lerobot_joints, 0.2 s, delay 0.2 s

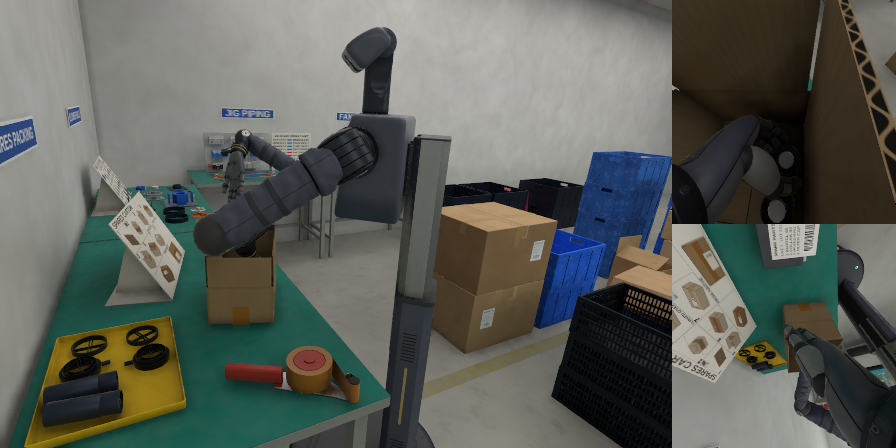R joints 54 21 -18 70 84 -104 145, 621 -112 359, 20 97 -10, -41 -1 -91, 30, tips 56 104 74, 27 144 97, 4 153 102, -18 145 98, -40 121 88. L joints 55 28 -95 95 63 -45 39, 385 -11 41, -48 -11 -87, -71 63 31, 56, tips 15 -10 124, 22 -81 126, 4 -81 126, -13 -78 122, -28 -80 109. Torso joints 815. Base. Camera -144 1045 625, 25 -92 -30, -96 -28 5
{"right_j1.pos": 54.0, "right_j2.pos": 20.9, "right_j3.pos": -18.4, "right_j4.pos": 70.3, "right_j5.pos": 84.2, "right_j6.pos": -104.5, "right_j7.pos": 145.5, "right_grip.pos": 31, "right_thumb_x.pos": 56.0, "right_thumb_y.pos": 103.8, "right_thumb_z.pos": 74.4, "right_index_x.pos": 27.0, "right_index_y.pos": 143.8, "right_index_z.pos": 96.5, "right_middle_x.pos": 4.2, "right_middle_y.pos": 153.2, "right_middle_z.pos": 102.2, "right_ring_x.pos": -17.9, "right_ring_y.pos": 144.5, "right_ring_z.pos": 97.6, "right_little_x.pos": -39.7, "right_little_y.pos": 120.9, "right_little_z.pos": 87.9, "left_j1.pos": 54.9, "left_j2.pos": 28.5, "left_j3.pos": -95.3, "left_j4.pos": 95.4, "left_j5.pos": 62.9, "left_j6.pos": -45.0, "left_j7.pos": 39.4, "left_grip.pos": 58, "left_thumb_x.pos": 15.0, "left_thumb_y.pos": -10.1, "left_thumb_z.pos": 124.3, "left_index_x.pos": 21.5, "left_index_y.pos": -80.8, "left_index_z.pos": 125.9, "left_middle_x.pos": 3.8, "left_middle_y.pos": -81.4, "left_middle_z.pos": 125.7, "left_ring_x.pos": -12.6, "left_ring_y.pos": -77.7, "left_ring_z.pos": 121.7, "left_little_x.pos": -28.2, "left_little_y.pos": -79.9, "left_little_z.pos": 109.4, "t1.pos": 814.7, "forward.pos": 0.0, "left.pos": 0.0, "turn_left.pos": 0.0}

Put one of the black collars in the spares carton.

{"right_j1.pos": 54.0, "right_j2.pos": 20.9, "right_j3.pos": -18.4, "right_j4.pos": 70.3, "right_j5.pos": 84.2, "right_j6.pos": -104.5, "right_j7.pos": 145.5, "right_grip.pos": 30, "right_thumb_x.pos": 56.0, "right_thumb_y.pos": 104.0, "right_thumb_z.pos": 74.4, "right_index_x.pos": 27.6, "right_index_y.pos": 142.9, "right_index_z.pos": 97.3, "right_middle_x.pos": 4.2, "right_middle_y.pos": 152.6, "right_middle_z.pos": 102.8, "right_ring_x.pos": -18.0, "right_ring_y.pos": 144.5, "right_ring_z.pos": 97.5, "right_little_x.pos": -40.3, "right_little_y.pos": 123.5, "right_little_z.pos": 84.2, "left_j1.pos": 55.5, "left_j2.pos": 28.9, "left_j3.pos": -95.0, "left_j4.pos": 96.6, "left_j5.pos": 63.0, "left_j6.pos": -45.9, "left_j7.pos": 40.0, "left_grip.pos": 60, "left_thumb_x.pos": 14.9, "left_thumb_y.pos": -10.9, "left_thumb_z.pos": 124.3, "left_index_x.pos": 21.5, "left_index_y.pos": -82.4, "left_index_z.pos": 125.9, "left_middle_x.pos": 3.8, "left_middle_y.pos": -83.4, "left_middle_z.pos": 125.7, "left_ring_x.pos": -12.6, "left_ring_y.pos": -83.3, "left_ring_z.pos": 121.7, "left_little_x.pos": -27.2, "left_little_y.pos": -85.0, "left_little_z.pos": 109.4, "t1.pos": 814.8, "forward.pos": 0.0, "left.pos": 0.0, "turn_left.pos": 0.0}
